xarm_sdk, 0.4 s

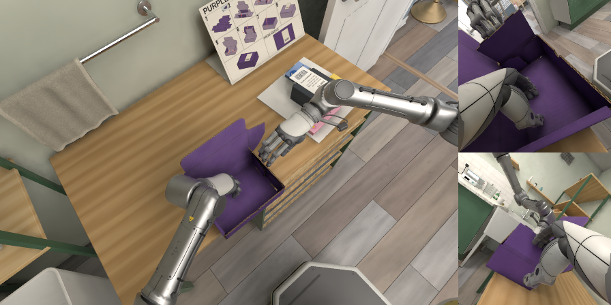R 576 -127 910, 1 58 -82, 2 82 58, 74, tips 11 6 134, 25 95 136, 6 98 135, -11 97 131. L 599 66 822, 0 11 -99, -2 99 11, 45, tips 14 -20 134, 25 -81 136, 6 -81 135, -11 -82 131. Base. Camera 365 145 1627, 40 -21 -89, -62 -78 -9
right.set_servo_cartesian([575.9, -127.3, 910.5, 144.8, -0.1, 178.8])
right.set_gripper_position(608)
right.move_thumb(11.3, 6.0, 133.9)
right.move_index(24.8, 95.3, 135.5)
right.move_middle(6.1, 97.6, 135.0)
right.move_ring(-11.4, 96.8, 131.3)
left.set_servo_cartesian([599.4, 66.2, 822.2, 173.4, 0.2, -179.1])
left.set_gripper_position(366)
left.move_thumb(13.6, -20.4, 134.5)
left.move_index(24.8, -81.2, 135.5)
left.move_middle(6.3, -81.5, 135.3)
left.move_ring(-11.0, -81.6, 131.3)
base.move(0.0, 0.0, 0.0)

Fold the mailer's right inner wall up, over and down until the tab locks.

right.set_servo_cartesian([578.3, -93.6, 886.4, 138.5, 0.0, 178.9])
right.set_gripper_position(512)
right.move_thumb(12.3, 12.5, 133.9)
right.move_index(24.8, 88.5, 135.5)
right.move_middle(6.1, 88.6, 135.0)
right.move_ring(-11.4, 90.2, 131.3)
left.set_servo_cartesian([596.8, 68.3, 810.9, 171.9, 0.1, -179.3])
left.set_gripper_position(409)
left.move_thumb(13.7, -20.5, 134.5)
left.move_index(27.0, -92.2, 136.2)
left.move_middle(6.3, -81.6, 135.4)
base.move(-0.1, -0.1, 0.0)
